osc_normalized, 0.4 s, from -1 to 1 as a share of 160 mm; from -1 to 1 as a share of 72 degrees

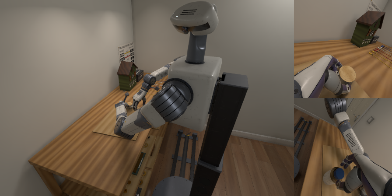R 412 -112 126, 2 1 -100, 36 93 1, 46, tips 15 16 124, 24 78 125, 6 77 125, -10 41 64, -22 40 57. L 602 -213 33, -13 -75 -64, -98 18 -1, 34, tips 15 -11 125, 15 -77 125, 6 -43 69, -10 -40 61, -21 -40 55. Base. Camera -70 616 711, 43 -75 -50, -87 -49 -1

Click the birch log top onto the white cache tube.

[0.088, -0.465, 0.110, -0.002, 0.010, -0.171, 0.04, 0.000, 0.000, 0.000, 0.000, 0.000, 0.000, 0.000, 0.000, 0.000, 0.000, -0.002, 0.006, 0.006, -0.002, 0.007, -0.001, 0.003, 0.008, 0.000, 0.000, 0.000, 0.61, 0.006, -0.004, 0.000, -0.001, 0.007, 0.000, -0.001, 0.000, -0.018, 0.001, -0.003, -0.019, -0.003, -0.002, -0.015, 0.000, 0.000, 0.000]
